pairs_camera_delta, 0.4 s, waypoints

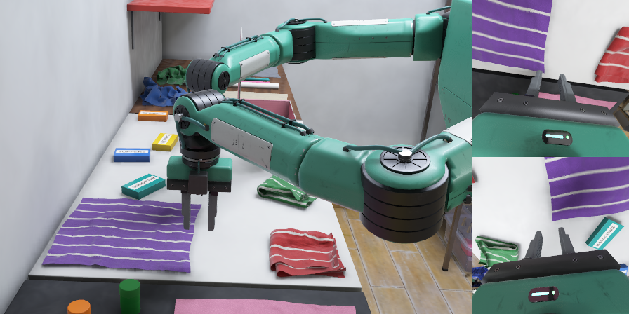R -68 28 1185, -5 93 37, -100 -5 0, 33. L -67 118 972, -4 92 38, 100 4 0, 33. Base. Camera 570, 4 -93 -38

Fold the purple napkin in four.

R: position x=-25 y=+38 z=+2 rotation rx=+0.1 ry=+0.0 rz=-0.1 | L: position x=-29 y=+37 z=+4 rotation rx=-0.4 ry=-0.1 rz=+0.1 | base forward=+0 left=+0 turn_left=+0.0
